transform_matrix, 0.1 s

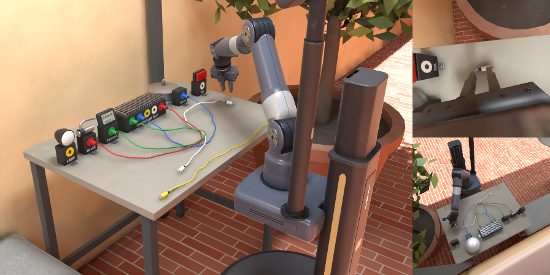R 545 -361 77, 8 -38 -92, -98 -21 0, 26. Base. Camera -562 1315 886, 52 -72 -46, -81 -59 1
matrix: 0.193 -0.978 0.079 0.545 -0.900 -0.208 -0.383 -0.361 0.391 0.003 -0.920 0.077; gripper: 0.026
base: 0.000 0.000 0.000

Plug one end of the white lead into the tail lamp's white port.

matrix: 0.039 -0.999 0.020 0.545 -0.907 -0.044 -0.419 -0.362 0.419 -0.001 -0.908 0.075
